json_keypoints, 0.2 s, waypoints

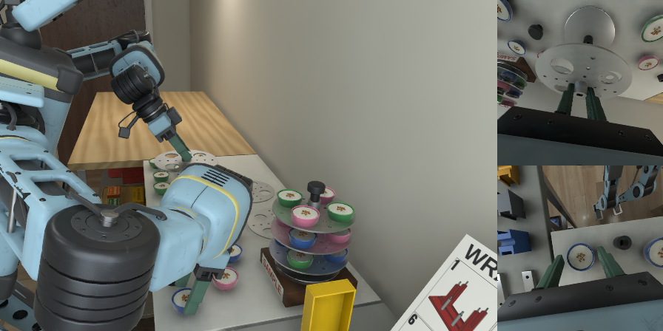R 304 -352 35, -34 4 -94, 10 100 0, 63. L 414 -17 172, 55 -15 -82, 26 97 -1, 23. Camera 139 -879 507, 43 82 -37, 89 -45 5
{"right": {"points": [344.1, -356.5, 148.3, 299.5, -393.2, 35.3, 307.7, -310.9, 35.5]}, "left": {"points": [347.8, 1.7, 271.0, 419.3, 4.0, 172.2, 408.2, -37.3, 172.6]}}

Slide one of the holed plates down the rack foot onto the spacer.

{"right": {"points": [344.0, -356.4, 140.4, 299.7, -393.1, 27.3, 308.0, -310.8, 27.6]}, "left": {"points": [347.2, 2.0, 246.6, 415.7, -6.6, 147.9, 410.4, -26.2, 148.1]}}
